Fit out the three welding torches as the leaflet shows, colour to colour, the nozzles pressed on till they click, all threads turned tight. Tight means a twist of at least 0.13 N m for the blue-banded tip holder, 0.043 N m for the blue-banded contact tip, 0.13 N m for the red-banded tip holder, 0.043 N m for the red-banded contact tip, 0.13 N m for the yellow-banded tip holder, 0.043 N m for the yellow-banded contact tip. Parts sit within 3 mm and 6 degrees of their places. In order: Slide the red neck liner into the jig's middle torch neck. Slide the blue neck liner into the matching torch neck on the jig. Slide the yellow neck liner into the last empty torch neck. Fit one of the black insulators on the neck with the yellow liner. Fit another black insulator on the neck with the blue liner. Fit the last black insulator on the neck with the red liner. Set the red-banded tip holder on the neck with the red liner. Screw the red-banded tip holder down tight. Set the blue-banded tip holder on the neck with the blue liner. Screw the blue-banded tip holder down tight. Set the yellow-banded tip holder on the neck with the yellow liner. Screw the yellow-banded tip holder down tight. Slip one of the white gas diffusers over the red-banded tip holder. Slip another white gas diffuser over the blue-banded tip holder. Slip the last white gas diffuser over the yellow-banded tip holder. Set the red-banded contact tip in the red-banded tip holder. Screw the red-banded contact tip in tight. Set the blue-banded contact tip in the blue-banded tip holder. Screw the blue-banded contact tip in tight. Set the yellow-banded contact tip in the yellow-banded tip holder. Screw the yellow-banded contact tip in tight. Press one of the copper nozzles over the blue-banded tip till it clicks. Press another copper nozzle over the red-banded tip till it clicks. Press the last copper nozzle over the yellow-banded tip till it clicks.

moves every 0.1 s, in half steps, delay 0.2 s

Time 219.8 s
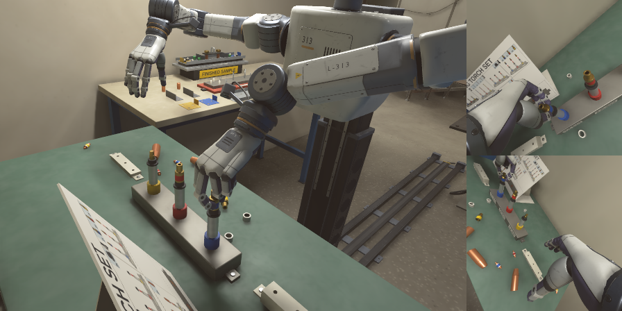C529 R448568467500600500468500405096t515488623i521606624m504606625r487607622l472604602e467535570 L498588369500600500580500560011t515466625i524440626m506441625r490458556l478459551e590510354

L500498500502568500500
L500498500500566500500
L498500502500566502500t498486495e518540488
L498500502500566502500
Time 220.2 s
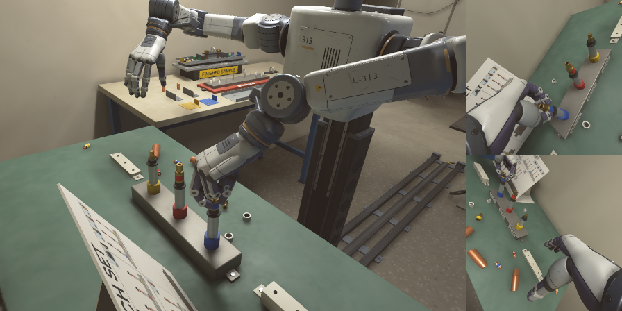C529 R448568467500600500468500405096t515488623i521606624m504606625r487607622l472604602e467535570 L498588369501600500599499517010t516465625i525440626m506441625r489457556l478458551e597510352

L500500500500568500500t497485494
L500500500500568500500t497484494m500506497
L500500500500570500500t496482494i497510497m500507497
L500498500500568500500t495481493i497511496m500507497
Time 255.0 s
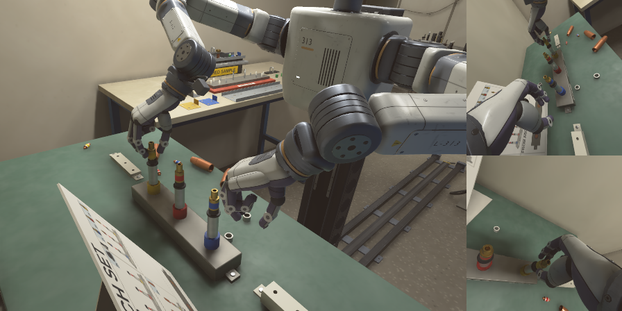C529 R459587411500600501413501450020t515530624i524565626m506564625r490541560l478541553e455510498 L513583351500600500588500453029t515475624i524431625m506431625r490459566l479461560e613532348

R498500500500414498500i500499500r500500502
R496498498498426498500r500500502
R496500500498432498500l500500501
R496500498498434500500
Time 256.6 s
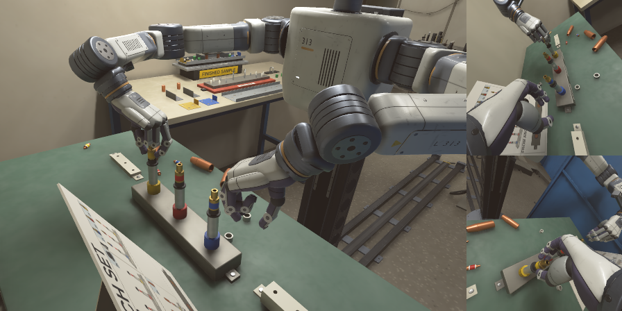C529 R459587411501600499599499487020t514529625i524564626m507564625r490540566l479539559e455539488 L513583351500600500588500453029t515475624i524431625m506431625r490459566l479461560e613531349

hold
hold
hold
Rt501506500i500494500m500496501
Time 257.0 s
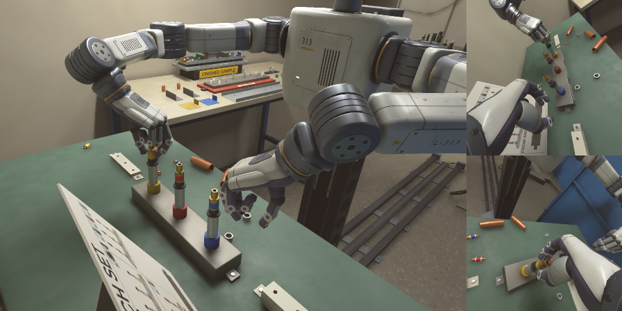C529 R458587411501600500600499497020t514529625i524564626m507564625r490540566l479539559e456538485 L513583352500600500588500453029t515475624i524431625m506431625r490459566l479461560e613531348

hold
R500500500500504500500t500506500i500493500m500495500
R502500500500508500500t500501499i500498499m500493499
R500500500500518500500t501506498i499496498m500497498
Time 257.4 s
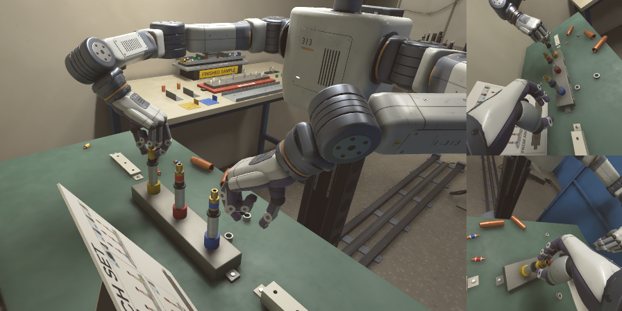C529 R458587411500600500600500497014t515532625i524561626m507562626r490540566l479539559e456538485 L513583351500600500588500453029t515475624i524431625m506431625r490459566l479461560e613531349

R500500500500532500500t501512496i499494498m499497498r500500498l500501498e487494532
R498500500500558500500t502514496r500500497l501500497
R500500502500582502500l501501497
R500500502498600500500t502511497i498494498m500497499r500500497l501501498
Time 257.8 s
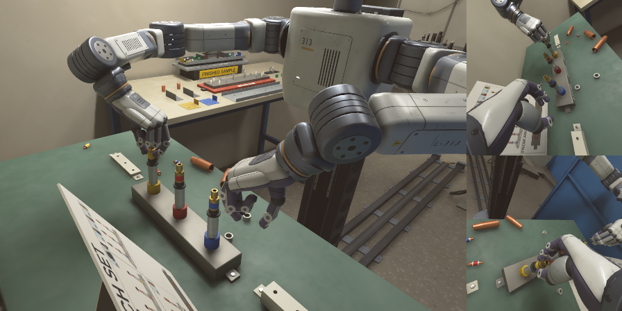C529 R458587411500600500599500484012t515532625i524560626m507559625r490540566l478539559e455538488 L513583351500600500588500453029t515475624i524431625m506431625r490459566l479461560e613531349

R502500502498610500500m500496499r500500497l501501498e480480602
R502500500498606500500t503512496i498493497m500495498l500500498e488458584 Le498500500
R502498500498596500500t504514496i498492497r500500497l500500498
R502500500498588500500t504515496m500494498l500500498e499450542
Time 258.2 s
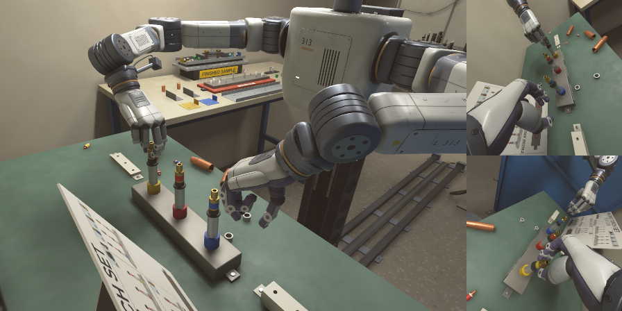C529 R458587412500600501569501427011t513533624i524559626m506560625r490541562l479540555e450536507 L513583352500600500588500453029t515475624i524431625m506431625r490459566l479461560e613531349

R502500500498582500500m500495498r500501497l500501498
R502500500500576500500l500501498
R502500500502574500500r500501498e502486496
R502500500502578500500
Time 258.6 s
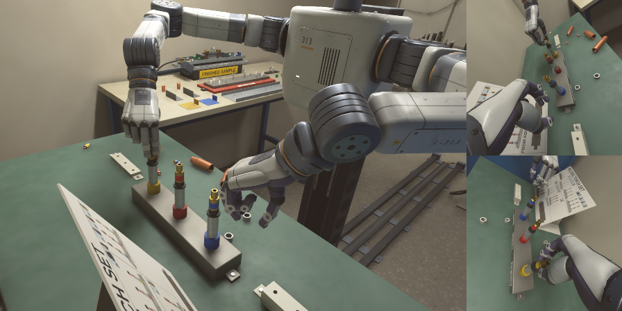C529 R459587412500600500512500401011t513533625i524559625m506559625r490541559l479540553e450526516 L513582352500600500588500453029t515475624i524431625m506431625r490459566l479461560e613531348

R502500498500584502500
R502500498500592502500t505514495m500493497r500501499l500501499
R502500498502602502500
R502500498502614500500e516492404
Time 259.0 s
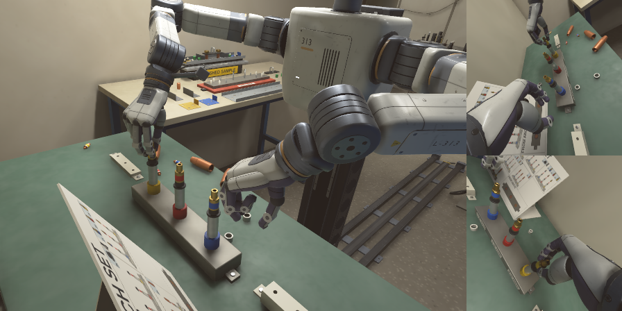C529 R459587412501600500459501409011t513534624i524559626m506560625r490541557l478541552e450524514 L513583351500600500588500453029t515475624i524431625m506431625r490459566l479461560e613531348

R502500496502620502500
R502500496502622502500
R502500496502620502500e536510389
R502500498504620500500e544488395
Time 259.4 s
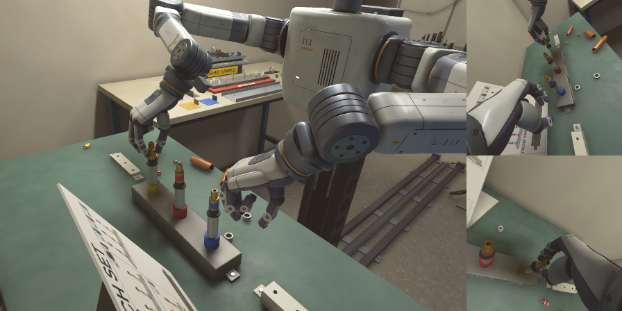C529 R459587412501600499407501462011t514534624i524559626m507560625r490542556l478542551e452523498 L513583352500600500588500452029t515475624i524431625m506431625r490459566l479461560e613531349

R502500498504620500500t506514496m499494498r499501499e552466401
R502500496504614500500e552470415
R500498496502596502500e545480433
R500498498502570500500e531492455
